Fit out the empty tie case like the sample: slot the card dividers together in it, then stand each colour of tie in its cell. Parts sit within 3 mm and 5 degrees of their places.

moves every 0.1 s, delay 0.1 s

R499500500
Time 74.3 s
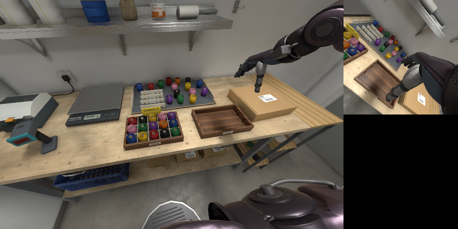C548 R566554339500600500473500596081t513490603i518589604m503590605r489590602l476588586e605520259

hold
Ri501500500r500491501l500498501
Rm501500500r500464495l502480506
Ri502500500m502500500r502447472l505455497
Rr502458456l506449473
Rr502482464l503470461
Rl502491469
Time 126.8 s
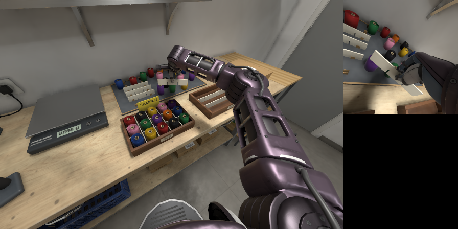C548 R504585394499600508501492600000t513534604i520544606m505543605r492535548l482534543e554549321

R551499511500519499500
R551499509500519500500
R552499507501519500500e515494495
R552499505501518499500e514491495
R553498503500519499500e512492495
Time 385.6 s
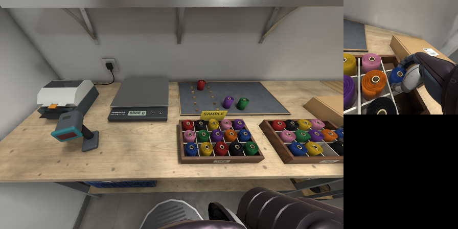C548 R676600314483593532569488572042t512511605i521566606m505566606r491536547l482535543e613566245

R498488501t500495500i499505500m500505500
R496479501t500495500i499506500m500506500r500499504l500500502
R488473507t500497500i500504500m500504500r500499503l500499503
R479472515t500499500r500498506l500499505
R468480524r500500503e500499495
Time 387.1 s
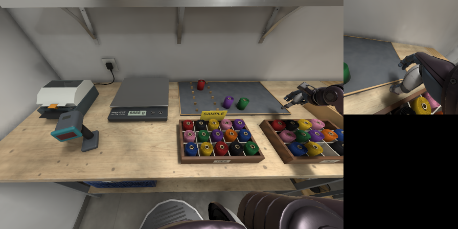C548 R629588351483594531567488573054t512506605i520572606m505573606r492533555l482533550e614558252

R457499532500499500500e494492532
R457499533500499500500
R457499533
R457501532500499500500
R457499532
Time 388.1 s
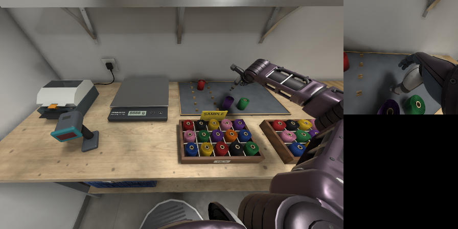C548 R583588387482594530565488575054t512506605i520572606m505573606r492533555l482533550e600550289

R457499531500499500500
R457498532
R458499531
R458499531501499500500
R461501529
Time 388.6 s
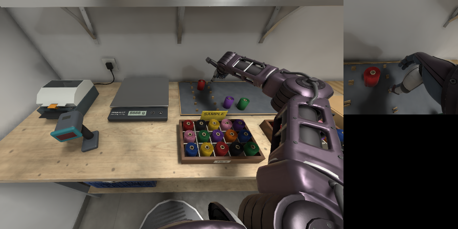C548 R561588405481594530564489576054t512506605i520572606m505573606r492533555l482533550e581547308

R469502522
R478504515
R489506507
R496507501
R500504499
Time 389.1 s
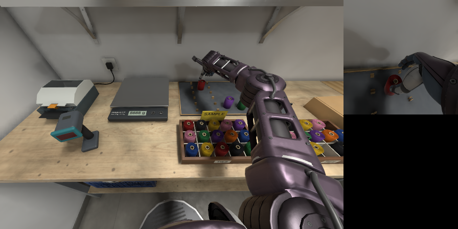C548 R549590414481594530564488576054t512506605i520572606m505573606r492533555l482533550e564549318

R500503498
hold
hold
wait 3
R500499498
R500498497
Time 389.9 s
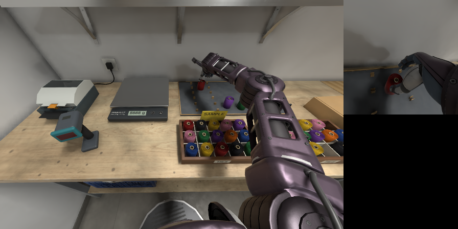C548 R548592414481593530564488576054t512506605i520572606m505573606r492533555l482533550e564550318

hold
hold
hold
R500508500
R501517501
R501519501e498507501
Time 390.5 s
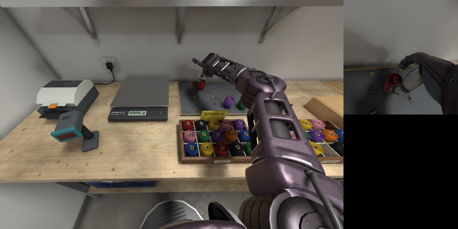C548 R549593414481593530564488576054t512506605i520572606m505573606r492533555l482533550e564551318

R500517499e498505501
R500510498
hold
hold
hold
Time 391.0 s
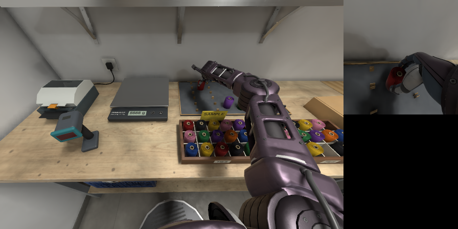C548 R549600414481593530564488576054t512506605i520572606m505573606r492533555l482533550e563554318

Rt500504500i500496500m500495500
hold
Rt500504500i500496500m500495500
Rt500504500i500495500m500494500
Rt500504500i500495500m500494500
Rt500499500i500495500m500499500
Rt500504500i500499500m500498499
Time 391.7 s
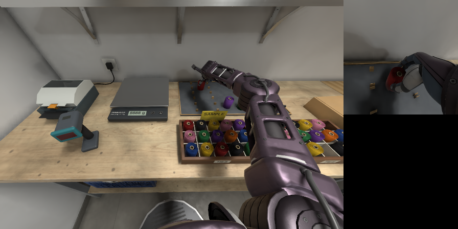C548 R549600414481593530564488576043t512510605i520566606m505565606r492533555l482533550e563554318

Rt501511499i499497499m500496498r500501498l500500498
Rt501517498i499495499m500493498r500500497l501500498
Ri499493499
Rt501516497i499492499m500491498r500500498l501501498
Rr500500498l501500498
Rr500500498l500500498
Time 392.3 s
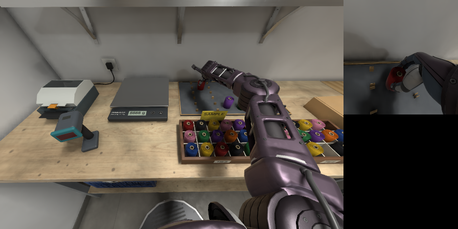C548 R549600414481593530564488576040t513512605i520565605m505565605r492534552l483533547e563554318

Rr500500498l500500498
R499494499
R499485499r500500498l500500498
R499475498
R500467498
R500461499t500516497r500501499l500501499
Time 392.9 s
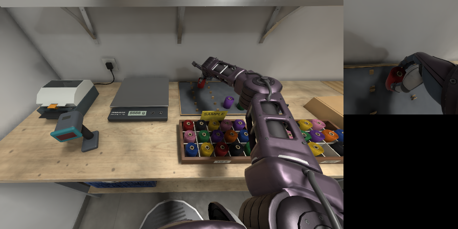C548 R549595414481593530563488576040t513512604i520565605m505564605r492533549l482533544e564551318

R499460499
R498465498
R499473498
R500483499t501516498r500501499l500501499
R500492499
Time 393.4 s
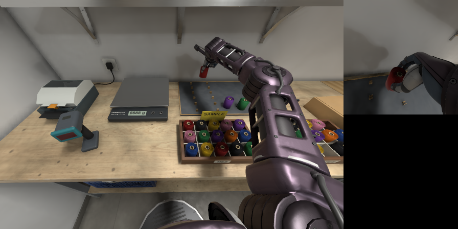C548 R549577414481593530564488576040t512512604i520565605m505564605r492534548l482534543e563543317

hold
hold
hold
B499499497
B497496487
B494492472
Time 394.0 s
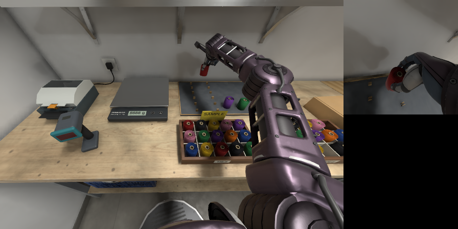C548 R549575414481593530564488576040t512512604i520565605m505564605r492535547l482535542e563543317

B491488458
B488485447
B485483438
B483481431
B483480428
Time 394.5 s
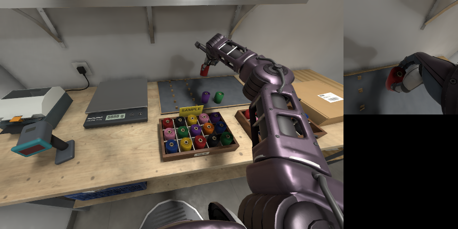C548 R550575414481593530564488576040t512512604i520565605m505564605r492535547l482535542e563543317

R498499498 B483480427
B484481430
B485483437
B487486446
B490488457
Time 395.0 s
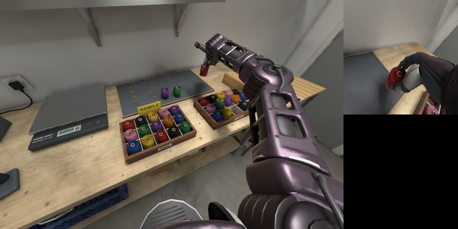C548 R549575414481593530563488576040t512512604i520565605m505564605r492535547l482535542e562543317

B494492470
B497496485
hold
hold
hold
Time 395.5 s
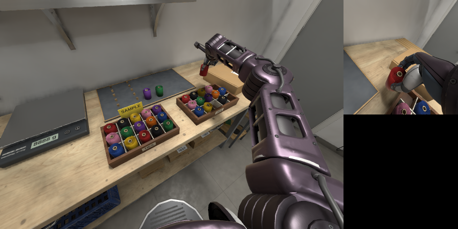C548 R549575414481593530563488576040t512512604i520565605m505564605r492535547l482535542e562543318

hold
R501499497
R501499489500498500500
R503500480500495500500
R508501467500491500500
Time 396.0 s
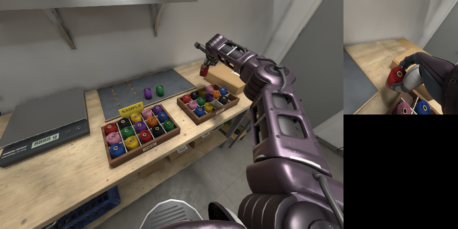C548 R549575413481593530563488577040t512512604i520565605m505564605r492535547l482535542e565543316

R510503457500489500500
R511504451500488500500
R510503451500487500500
R510503451500487500500e540505462
R510504451499487501500
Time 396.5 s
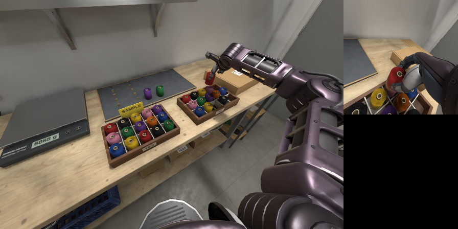C548 R554577391476593526546487588040t512512604i520565605m505564605r492535547l482535542e590545301

R510505452499487501500
R509505455499487500500
R507506464499490500500
R504507475500493500500
R502508487
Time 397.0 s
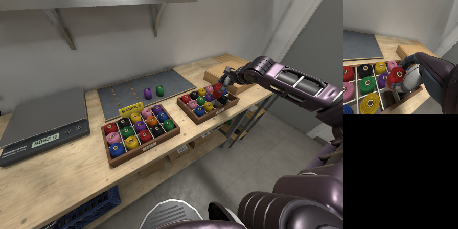C548 R559580368470593520526488596040t512512604i520565605m505564605r492535547l482535542e605550281

R500508496
R499506500499500500500
R499504500
hold
Ri500493499m500493499r499501500
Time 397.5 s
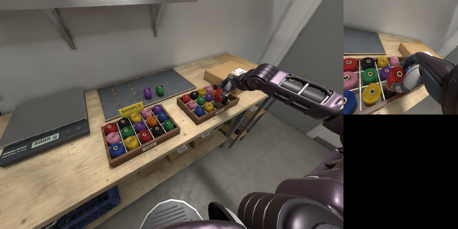C548 R560583364469593519524488596040t512512604i520565605m505564605r492535547l482535542e607551278

hold
hold
hold
hold
R498500500
hold
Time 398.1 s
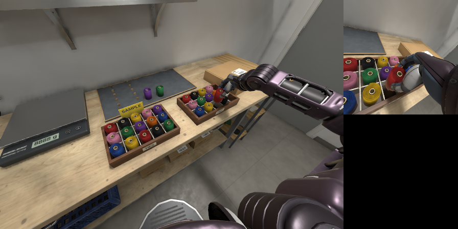C548 R560583364469593519524488596040t512512604i521565605m505565606r491536547l482535542e607551278

hold
hold
R499505500500500497500
R498512500499499495500
R498521500499499496500
R498527500499500498500
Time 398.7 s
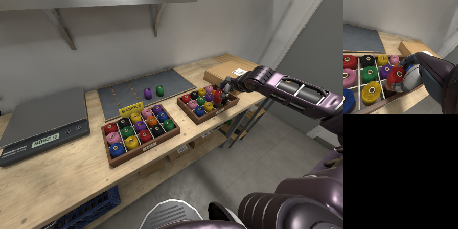C548 R560586365473594518523488597040t512512604i521565605m505565606r491536547l482535542e607551279

R499526500
R499522499
R499515499
R499509499
R499505499
